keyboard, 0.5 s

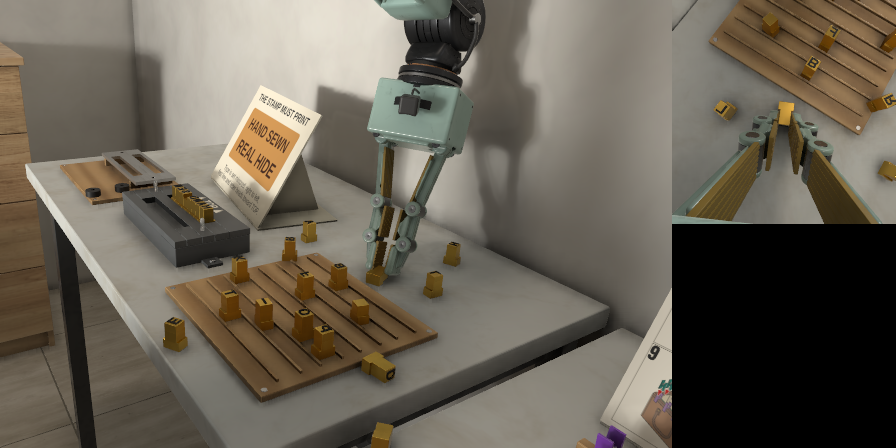R 90 347 774, -19 93 -32, -86 0 51, 15. Camera 369, 2 36 93, 100 -6 0

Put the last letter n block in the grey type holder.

> d1 r23 w2 i5 q2 j3 x15
